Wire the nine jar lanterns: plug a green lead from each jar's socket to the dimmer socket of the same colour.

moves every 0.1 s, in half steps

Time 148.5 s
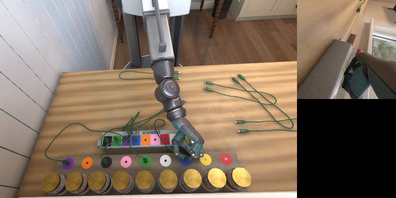C556 R522635281470546416594500467000t515538604i519558604m507533570r492529564l483531556e508603354

R497498500
R497496500
R497494500
hold
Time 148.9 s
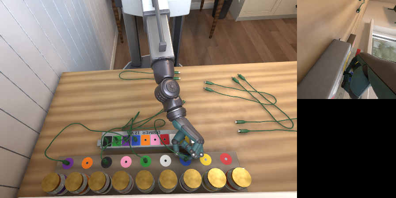C556 R522635281470545416594500467000t517538605i519557604m507533570r492529564l483531556e508602355

hold
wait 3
Rt502516490i503485490r500500499
Rt500500499i500499500r500500501
Rt500499500i500501500r499500500
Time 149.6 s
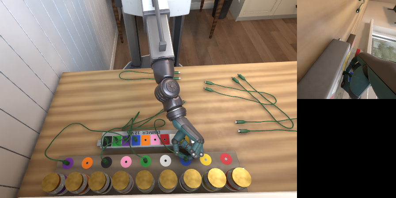C556 R522635281470545416594500467000t517537605i519558604m507533570r492528564l483531557e508602355

R499498502i500501500r500500499
R501494511t500499500i500501500r500500499
R505490519t500499500i500501500
R506490524t500495501i499505501m500500503r500500502l500500502
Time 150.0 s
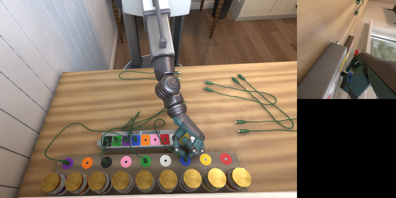C556 R523633284471545416594500467000t517536605i519559604m507533570r492528564l483531557e508601357

R506492524t500493499i499507501m500501508r499501505l500499505
R504496514m500502509r499501506l500500507
R501500506m499502509l500501510
Rm499503508r500502506
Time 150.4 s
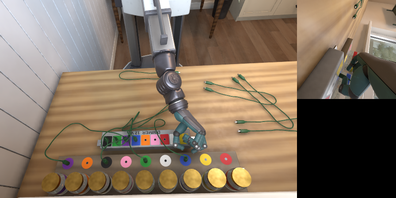C556 R524633287470545416594500467006t517529604i518566605m507534580r491530572l482531564e509600360

Rm500501503r500502505l500501505
R500496500m500501503r500501503l500502504
R503482513m500501503r500501503l500501502
R508468525r500500502l500501502
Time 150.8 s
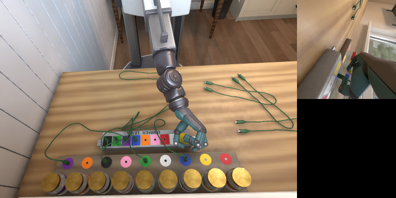C556 R524630288471545416594500467007t517529604i518566605m506536584r492531577l482532569e510599361

R505464528505504497500
R502470523511506491500m500500502l500500502
R498480524517508486500
R494490529523512482500
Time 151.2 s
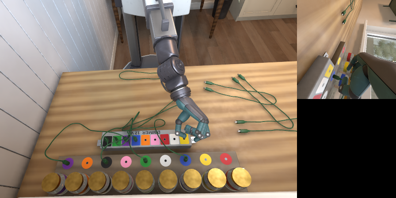C556 R525625294470555422593496462007t517529604i518566605m506536587r492531578l481532570e511591366

R490494534526514478500
R489498538528516476500
R489502538528516476500
R489504538529516477500
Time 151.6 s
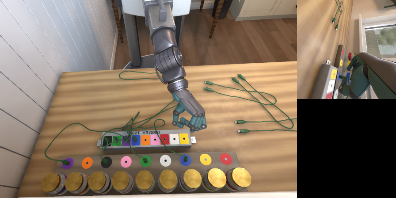C556 R523626303473573437587490451007t517529604i518566605m506536587r492531578l481532571e509585369

R489504538529514477500
R489504538528514476500
R489504538528516476500
R489506538530516476500
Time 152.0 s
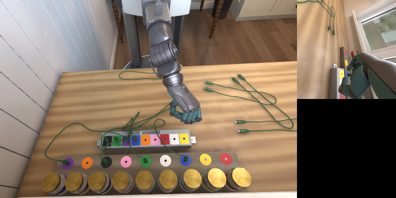C556 R522627312481588457578487439007t517529604i518566605m506536587r492531578l481532571e506582372

R489506538530514476500
R489508538529514477500
R489508538529514477500
R489508538528516476500
